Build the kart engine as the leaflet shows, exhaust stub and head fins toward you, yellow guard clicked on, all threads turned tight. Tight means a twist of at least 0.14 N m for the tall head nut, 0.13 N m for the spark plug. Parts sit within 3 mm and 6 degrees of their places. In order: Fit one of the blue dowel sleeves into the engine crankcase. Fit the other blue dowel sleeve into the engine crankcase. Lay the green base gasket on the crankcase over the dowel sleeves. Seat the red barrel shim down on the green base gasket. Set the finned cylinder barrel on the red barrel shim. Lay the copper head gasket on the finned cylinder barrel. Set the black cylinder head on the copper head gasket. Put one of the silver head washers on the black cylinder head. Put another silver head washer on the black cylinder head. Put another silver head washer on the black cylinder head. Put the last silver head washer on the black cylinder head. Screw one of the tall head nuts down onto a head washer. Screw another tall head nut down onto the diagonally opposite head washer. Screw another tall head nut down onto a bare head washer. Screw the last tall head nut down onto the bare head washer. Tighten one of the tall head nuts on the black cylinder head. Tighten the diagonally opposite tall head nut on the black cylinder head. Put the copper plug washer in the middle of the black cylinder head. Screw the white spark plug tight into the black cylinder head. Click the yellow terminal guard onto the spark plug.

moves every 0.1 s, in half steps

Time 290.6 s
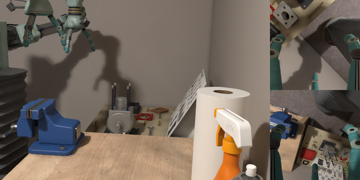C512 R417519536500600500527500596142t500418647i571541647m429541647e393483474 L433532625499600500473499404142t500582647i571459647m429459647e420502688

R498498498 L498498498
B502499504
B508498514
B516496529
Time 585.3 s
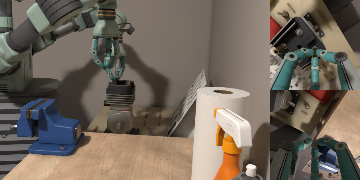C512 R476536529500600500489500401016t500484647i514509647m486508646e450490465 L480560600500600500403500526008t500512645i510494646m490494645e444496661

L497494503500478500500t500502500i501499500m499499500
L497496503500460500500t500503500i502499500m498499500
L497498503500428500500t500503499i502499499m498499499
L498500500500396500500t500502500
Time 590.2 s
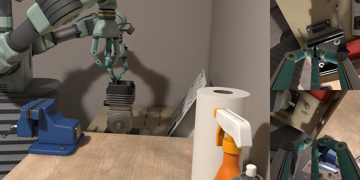C512 R476536529500600500489500401016t500484647i514509647m486508646e450490465 L480560600500600500600500497007t500511645i510495645m490494645e448505662

L496494501500646500500
L496494501500646500500
L496494501500646500500
L496494501500646500500
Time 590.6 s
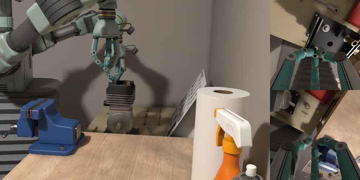C512 R476536529500600500489500401016t500484647i514509647m486508646e450490464 L480560600500600500569500427007t500511645i510495645m490494645e447502662

L497494503500644500500
L496494501502644500500
L496494501502646500500
L496494501502646500500
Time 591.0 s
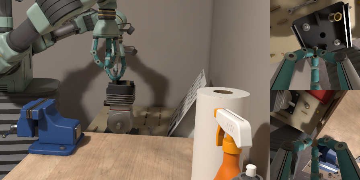C512 R476536529500600500489500401016t500484647i514509647m486508646e450490464 L480560600500600500498500400007t500511645i510495645m490494645e446499661

L497494503500646500500
L497494503500646500500
L497494503500646500500
L496494501500646500500
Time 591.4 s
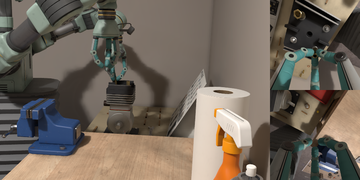C512 R476536529500600500489500401016t500484647i514509647m486508646e450490464 L480560600500600500428500430007t500511645i510495645m490494645e445497661

L496494501502646500500i476512483m524515481
L496494501502646500500
L497494503502638500500
L497494503500602500500
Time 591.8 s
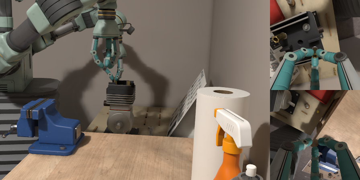C512 R476536529500600500489500401016t500484647i514509647m486508646e450490465 L480560600501600500400501500007t500511645i510494645m490494645e444496661

L497494503500560500500
hold
Lt500486492i482508489m517512488
hold
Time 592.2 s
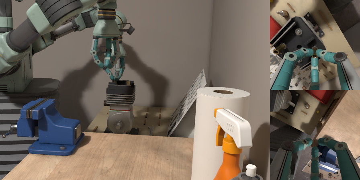C512 R476536529500600500489500401016t500484647i514509647m486508646e450490465 L480560600500600500403501526007t500511645i510494645m490494645e444495661

Lt500484491i480510487m519514486
L496494501500498500500t500492496i489505494m510508493
L496494501500496500500t500500499i500501500m501500500
L496494501500486500500t500501500i501499500m499499500
L497496503500472500500t500502500i502499500m498499500
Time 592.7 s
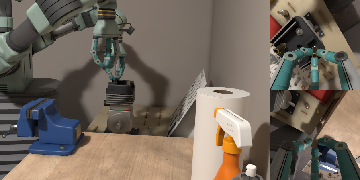C512 R476536529500600500489500401016t500484647i514509647m486508646e450490465 L480560600500600500403500523012t500513646i512493646m488492646e444495661

L498496502500444500500t500503500i502499499m498499499e506512501
L498498500500410500500
L498500500500382500500
L498500500500364500500t500502500i501499500m498499500
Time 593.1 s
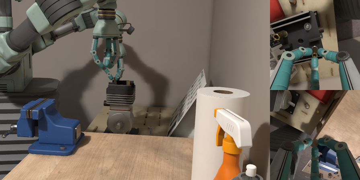C512 R476536529500600500489500401016t500484647i514509647m486508646e450490465 L480560600500600500403500477016t500516645i514492645m487492645e445496661

L498498500498358498500i501499501m498499501
L496498501498354498500t500502501i501499501m498499501
L497498503500354498500i502499501
L497498503500354500500t500501501m498500501
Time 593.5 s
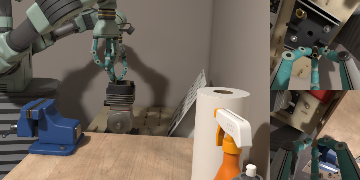C512 R476536529500600500489500401016t500484647i514509647m486508646e450490465 L480560600500600500447500415020t500518646i515491646m485491646e445498661

L498498500500354500500t500501500
L498498500498354498500t500501500m499500500
L498498500498354498500
L496496501498354498500
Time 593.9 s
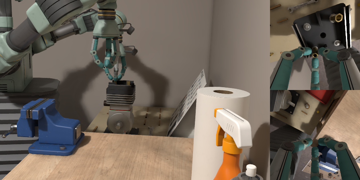C512 R476536529500600500489500401016t500484647i514509647m486508646e450490465 L480560600500600500522500402022t500519646i516491646m484491647e446500662

L497496503500354500500
L498496500500354500500
L498498500500354500500
L498498500500354498500
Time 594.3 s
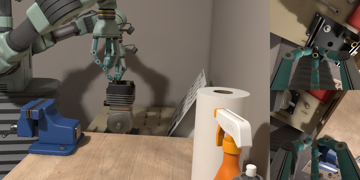C512 R476536529500600500489500401016t500484647i514509647m486508646e450490465 L480560600500600500584500446022t500519646i516491646m484491646e447502662

L498498500500354498500e509526502
L496498501498354498500
L496498501498356500500
L498498502498356500500
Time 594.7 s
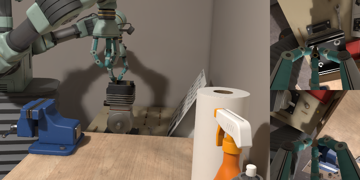C512 R476536529500600500489500401016t500484647i514509647m486508646e450490465 L480560600500600500598500520022t500519646i516491646m484491646e448506662

L498498500500354500500
L498498500500354500500
L496498501500354498500
L496498501500354498500
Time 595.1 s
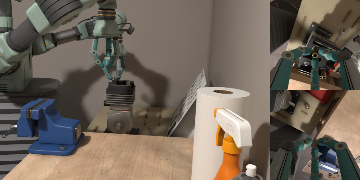C512 R476536529500600500489500401016t500484647i514509647m486508646e450490465 L480560600500600500555500583022t500519646i516491646m484491646e449509662

L498498500500354498500
L498498500498354500500e511534495
L498498500498378500500
L498498500498420500500
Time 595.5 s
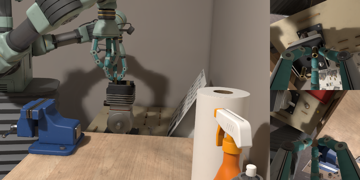C512 R476536529500600500489500401016t500484647i514509647m486508646e450490465 L480560600500600500485500599022t500519646i516491646m484491646e450514662

L496498501500460500500
hold
hold
hold
L498498502500504500500t500496500i497501500m503502500
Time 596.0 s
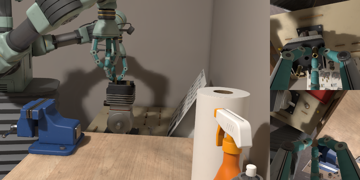C512 R476536529500600500489500401016t500484647i514509647m486508646e450490465 L480560600500600500474500597022t500519646i516491646m484491646e451515662

L498498502500510500500t500495500i496502500m504502500
L498498502500522500500t500495500m504502500
L498498500500540500500t500496500i496502500m504502500
L498498500500572500500t500497499i496502498m505503498
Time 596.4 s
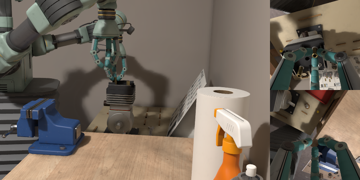C512 R476536529500600500489500401016t500484647i514509647m486508646e450490465 L480560600500600500483500599012t500514647i512493646m487493647e451514662

L498498500500604500500t500489494i486508491m515509491
L498498500500628500500t500482489i478513484m523513483
L496498501500640500500i479512486m522512485
L496496501500644500500t500482489i478513484m523513483
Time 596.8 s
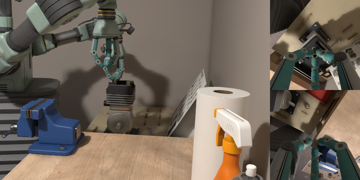C512 R476536529500600500489500401016t500484647i514509647m486508646e450490465 L480560600500600500542500591008t500512645i510494645m490494645e450511662

L496496501500646500500t500481488i476514482m525514481
L496496501502646500500t500480488
L496496501502646500500
L496494501500646500500e495482497
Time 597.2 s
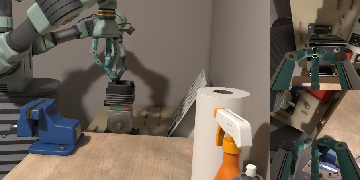C512 R476536529500600500489500401016t500484647i514509647m486508646e450490465 L480560600500600500594500535007t500511645i510494645m490495645e448507662

L496494501500646500500
L496494501500646500500
L496494501500646500500
L496494501502646500500
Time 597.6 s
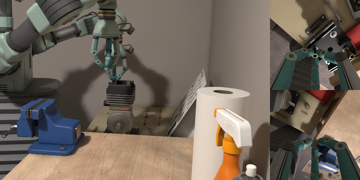C512 R476536529500600500489500401016t500484647i514509647m486508646e450490465 L480560600500600500591500459007t500511645i510494645m490495645e447504662

L496494501502646500500
L496494501502646500500
L497494503500646500500
L497494503500646502500
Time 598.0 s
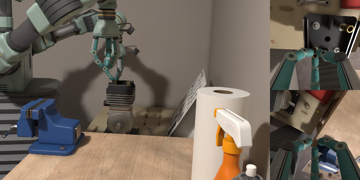C512 R476536529500600500489500401016t500484647i514509647m486508646e450490464 L480560600500600500536500407007t500511645i510494645m490494645e446501662

L497494503500646500500
L496494501502644500500
L496494501500644500500
L497494503502646500500
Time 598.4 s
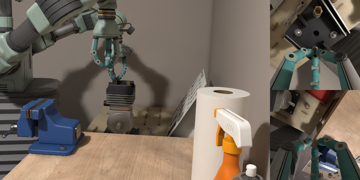C512 R476536529500600500489500401016t500484647i514509647m486508646e450490464 L480560600500600500460500408007t500511645i510494645m490494645e445498661

L497494503500646500500
L497494503500646500500
L497494503500646500500
L497494503502646500500m523514482
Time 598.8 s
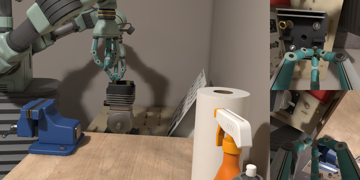C512 R476536528500600500489500401016t500484647i514509647m486508646e450490464 L480560600500600500407500463007t500511645i510494645m490494645e445497661

L496494501502638500500
L496494501502602500500
L497494503500560500500
Lt500483490i480513485m521513485
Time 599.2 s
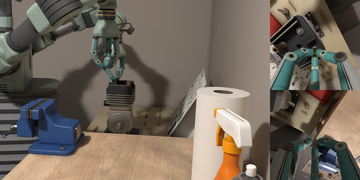C512 R476536529500600500489500401016t500484647i514509647m486508646e450490465 L480560600500600500403500523007t500511645i510494645m490494645e444495661

L497494503500508500500t500487493i484510490m516510489
Lt500486492i483511488m517511488
Lt500484491i480512486m520512486
Lt500482489i478513483m522514483
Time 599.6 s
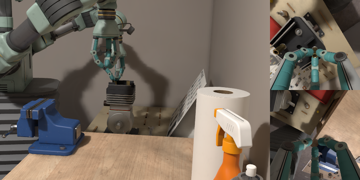C512 R476536529500600500489500401016t500484647i514509647m486508646e450490465 L480560600500600500404500527008t500511645i511494645m490494645e444495661

L496494501500498500500t500491495i488507493m512507493
L496494501500494500500t500501500i500500501m500500501
L496494501500486500500t500502500i501499500m499499500
L497496503500472500500t500502500i502499500m498499500
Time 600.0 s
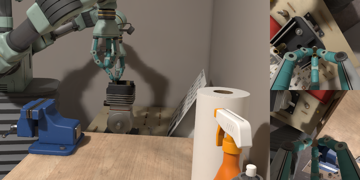C512 R476536529500600500489500401016t500484647i514509647m486508646e450490465 L480560600500600500403500524011t500513646i512493646m489493647e444495660

L498498502500444500500t500503500i502499499m497499499
L498498500500410500500i502499499m498499499
L498498500498382500500
L498498500498364498500t500501500i501499500m499499500e509518502
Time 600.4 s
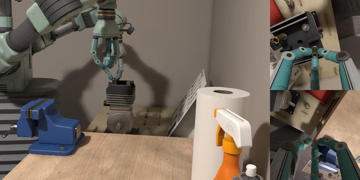C512 R476536529500600500489500401016t500484647i514509647m486508646e450490465 L480560600500600500401500486016t500516646i514492645m486492645e444496660

L498498502500358498500t500502501i501499501m498499501
L498498502500354498500i502499501m498499501
L496498501500354500500t500502501m498499501
L496498501498354500500
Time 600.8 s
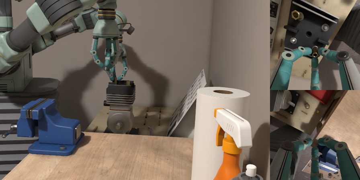C512 R476536529500600500489500401016t500484647i514509647m486508646e450490465 L480560600500600500439500421020t500518647i516491646m485491646e445498661

L496498501498354498500t500501500
L498498500500354498500i500499500
L498498502500354498500
L498498500500354500500
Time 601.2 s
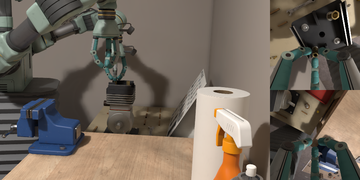C512 R476536529500600500489500401016t500484647i514509647m486508646e450490465 L480560600500600500512500401021t500519647i516491646m484491647e446500662

L496496501498354500500
L496498501498354500500
L496496501500354498500
L496498501500354498500e510526500
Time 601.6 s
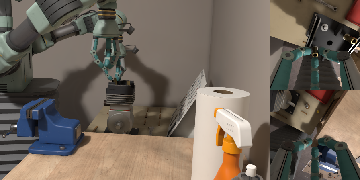C512 R476536529500600500489500401016t500484647i514509647m486508646e450490465 L480560600500600500578500438022t500519647i516490646m484491647e447502662

L498498500500354498500
L498498500498356500500
L498498500498356500500
L498498502500354500500
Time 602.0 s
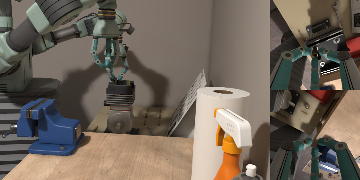C512 R476536529500600500489500401016t500484647i514509647m486508646e450490465 L480560600500600500599500511022t500519647i516490646m484491647e448506662

L496498501500354500500
L498498500500354498500
L498496500500354498500
L498498500500354498500
